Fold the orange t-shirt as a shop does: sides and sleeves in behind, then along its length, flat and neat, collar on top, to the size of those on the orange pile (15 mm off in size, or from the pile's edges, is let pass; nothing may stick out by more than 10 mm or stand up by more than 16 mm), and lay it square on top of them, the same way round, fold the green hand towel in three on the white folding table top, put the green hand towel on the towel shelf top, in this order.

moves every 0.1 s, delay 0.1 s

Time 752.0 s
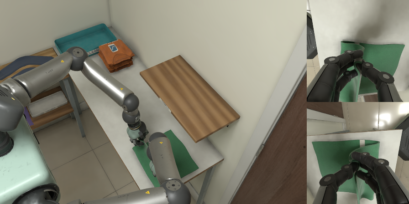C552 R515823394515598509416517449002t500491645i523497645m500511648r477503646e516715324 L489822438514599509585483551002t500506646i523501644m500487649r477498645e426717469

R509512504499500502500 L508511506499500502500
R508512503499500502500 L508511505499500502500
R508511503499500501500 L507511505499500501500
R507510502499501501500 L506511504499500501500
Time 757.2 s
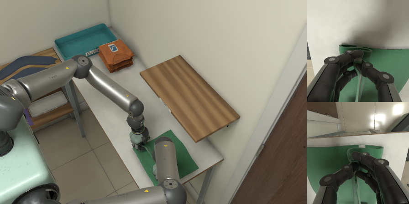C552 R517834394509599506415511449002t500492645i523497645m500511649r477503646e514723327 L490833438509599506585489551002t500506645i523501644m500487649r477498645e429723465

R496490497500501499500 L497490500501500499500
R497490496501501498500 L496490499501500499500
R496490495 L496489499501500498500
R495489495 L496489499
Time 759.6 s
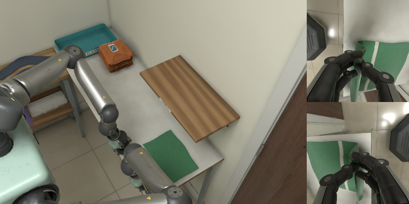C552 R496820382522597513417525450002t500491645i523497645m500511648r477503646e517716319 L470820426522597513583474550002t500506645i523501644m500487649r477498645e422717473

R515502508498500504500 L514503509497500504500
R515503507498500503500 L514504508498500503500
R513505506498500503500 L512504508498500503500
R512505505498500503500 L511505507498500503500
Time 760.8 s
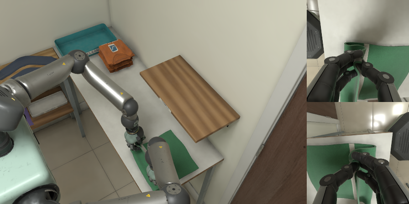C552 R511828390510599506415512449002t500491645i523497645m500511649r477503646e516719323 L485828434510599506585488551002t500506645i523501644m500487649r477498645e426719469

R507509503499500501500e497504510 L506508505499500501500
R507508502499500501500e497506509 L506508505499499501500
R506508502499500501500e497507508 L505508505500500501500
R506508503499500501500e497505507 L505507504500500501500
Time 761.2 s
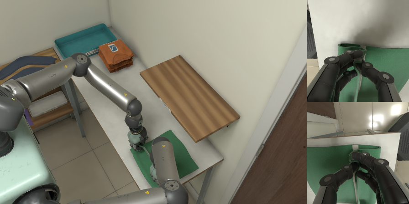C552 R514833392508600504414509449002t500492645i523497645m500511649r477503646e515721326 L488832436508600505585491551002t500506645i523501644m500487649r477498645e428722467

R505508502 L504507504499500501500
R505507501499500501500 L504507504499500501500
R505507501 L504506504
R504507501 L503505504500500501500
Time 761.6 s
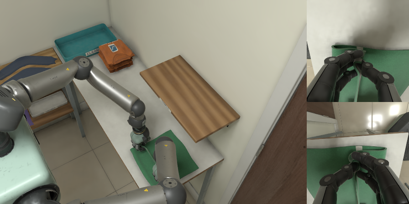C552 R517836394505600503414506449002t500492645i523497645m500511649r477503646e514723328 L491836438506600503586493551002t500506645i523501644m500487649r477498645e430724465

R504507501499501500500 L503505503
R503507500499501501500 L502505503500500501500
R503506500 L502505503
hold
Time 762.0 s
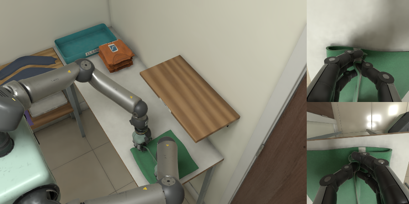C552 R518839395504600503414505449002t500492645i523497645m500511649r477503646e513725331 L493838439505600503586494551002t500506645i523501644m500487649r477498645e432726462

hold
hold
R501500499 L500500502500499500500
R503500499t500507496i500503500m500492496r500501499 L501500503t500492495i500495501m500509496r500499499
R504500500500500499500t500493499i500515502m500505498r500513501 L502500503t500508499i500483503m500497498r500487501
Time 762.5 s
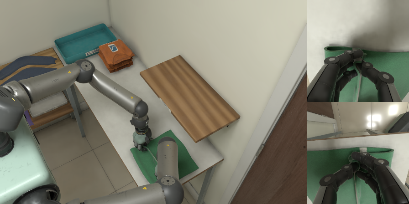C552 R519840395504600503414505449002t500492645i523497645m500511649r477503646e513725331 L493839439505600503586495551002t500506645i523501644m500487649r477498645e432726462

R504500500t500481500i500528502m500514498r500523501 L503499503t500521500i500478502m500487498r500477501
R504500501500499499500t500479501i500524501m500516499 L503499504501500499500t500524500i500477502m500485499r500479501
R503499503t500483501i500518500m500513500r500516500 L504499503t500518500r500485500
R503499503501500499500t500492500r500507500 L504499503500500499500t500509500i500491500r500493500
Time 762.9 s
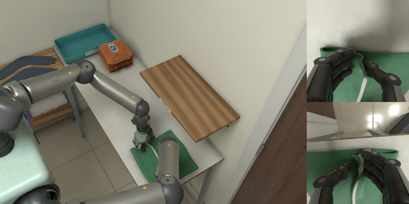C552 R521840396505600503414506449026t500478645i523519647m500522647r477521647e513726332 L495839441505600503585494552026t500521645i523481646m500477647r477479647e433727461

R504499503501500498500i500505500m500502500 L504499502500500498500m500498500
R505499502501500498500 L505498502501500498500
R504498503501500498500 L505498503502500498500
R504498503501500498500 L505498503
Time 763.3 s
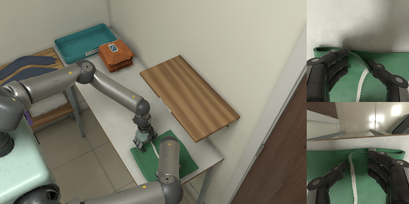C552 R523840397507600504415508449040t500471645i523528646m500528647r477528647e512726332 L497839442507600504585492552040t500529645i523472646m500472647r477472647e433727461

R505498503501500498500 L504498503501500498500
R505498503502500498500 L504498503501500498500
R504498503502500498500 L504498503501500498500
R504498503501500498500 L504498502502500497500
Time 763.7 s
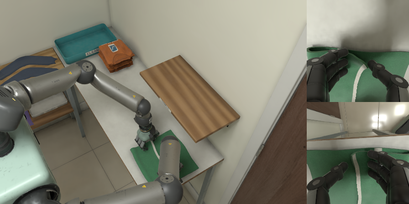C552 R526839399510599506415511449040t500471645i523528647m500528647r477528647e512725333 L499838444509599506585489552040t500529645i523472646m500472647r477472647e433726461

R504498502501500497500 L504498502
R503498502 L503498502501500498500
R503498502501500498500 L503498502501500498500
R503497502502500498500 L502498502501500498500
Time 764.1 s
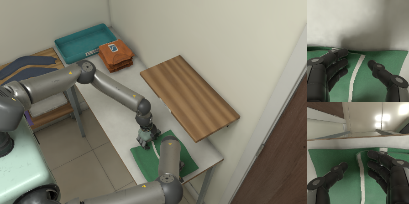C552 R528839400513599507415515449040t500471645i523528647m500528647r477528647e512725333 L502838445513599508585485551040t500529645i523472646m500472647r477472647e433726461

R502498501 L502498501
L501499500501500499500
hold
hold
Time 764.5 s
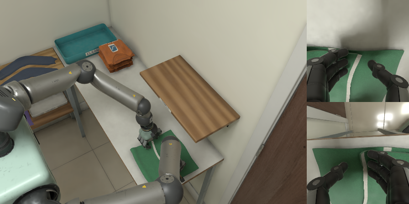C552 R529839401515599509416517449040t500471645i523528647m500528647r477528647e512725333 L503837446514599509584483551040t500529645i523472646m500472647r477472647e433726461

hold
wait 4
R499494498500500499500t500496500i500503500m500503500r500504500 L498494500t500503500i500497500m500497500r500497500
R498489498501500498500t500493500i500507500m500507500r500507500 L498489499501500499500t500507500i500493500m500493500r500493500
R497487499502500498500t500490500i500510500m500510500r500510500 L497487498501500498500t500510500i500490500m500491500r500490500
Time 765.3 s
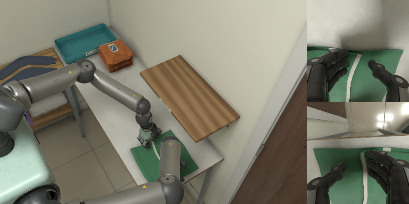C552 R529837400516598509416518449043t500469645i523529647m500529647r477530647e513725332 L503836446515598509584482551043t500531645i523471646m500470647r477471647e433726461

R496487498501500498500t500489500i500511500m500511500r500511500 L496487498501500498500t500512500i500489500m500489500r500489500
R495488498501500498500t500488500i500511500m500512500r500511500 L496487498501500498500t500512500i500489500m500489500r500489500
R494488498502500497500t500487500i500512500m500512500r500512500 L495488497502500498500t500512500i500489500m500488500r500489500
R493491496502500497500t500487500i500512500m500512500r500512500 L493491496502500497500t500512500i500488500m500488500r500488500
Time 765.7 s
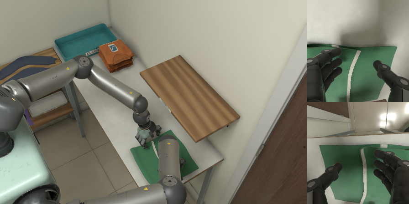C552 R528832400519598511416522450068t500457645i523542647m500543647r477542647e514721329 L502831445518598511584479551068t500543645i523458647m500458647r477458647e431722464

R491492495502500496500t500487500i500512500m500511500r500512500 L492492495502500496500t500513500i500488500m500488500r500488500e496493505
R488493494502500496500t500488500i500511500m500511500r500511500 L490492493503500496500t500513500i500488500m500489500r500488500e494495506
R486493493503500496500t500487500i500511500m500511500r500511500 L487493492503500496500t500513500i500489500m500489500r500489500e493496507
R483494491503500496500i500509500m500509500r500509500 L484494490503500495500t500512500i500489500m500489500r500489500
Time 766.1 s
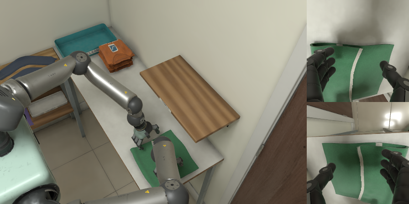C552 R524829398524596514418528451097t500442645i523557647m500557647r477557647e515719326 L498828442524596515582472550096t500557646i523443647m500443647r477443647e428720467

R481494490503500495500m500506499 L483494490503500495500t500511500i500489500m500489500r500489500
R480495489503500495500e501497496 L482495489503500495500t500508499m500492499
R480496489503500495500 L481496489503500495500t500507499
R481497490503500495500 L482497489503500495500t500503500
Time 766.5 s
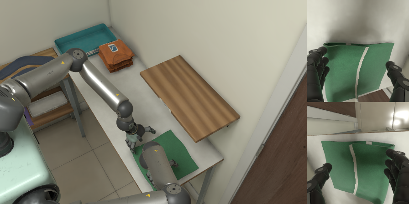C552 R516827394531593519420537452111t500436645i523564647m500564647r477564647e516718322 L491826438531593519580464548120t500569645i523431647m500431647r477431647e424719471

R480500489503500495500 L482499489503500496500t500502500
R480502489503500495500 L482501489503500496500
R479503489503500495500 L481503489503500495500
R478504489503500495500 L481505489504500495500
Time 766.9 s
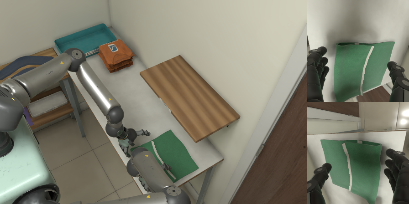C552 R508827390538589523423545454112t500435645i523564647m500564646r477564647e516720321 L483825434538590522577456546124t500572645i523430647m500430647r477430647e422720472

R478506489503500495500 L481507489504500495500
R480508489503500495500 L482508489503500495500
R483508491503500495500 L485508490503500495500
R486509492502500495500 L487509492503500496500e504510495
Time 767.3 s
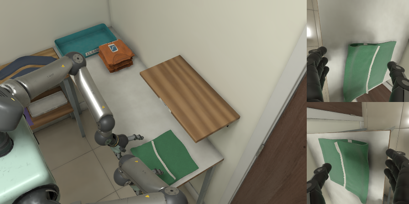C552 R499830385545585527427552456112t500435645i523564647m500564646r477564647e515725323 L476828430545585527573448544124t500572645i523430647m500430647r477430647e422725472

R488509494502500495500e495513510 L488510493503500496500
R492509496503500495500e495511508 L492509495503500496500
R496509498503500496500 L495509496503500496500
R498509499502500497500 L496511498502500497500
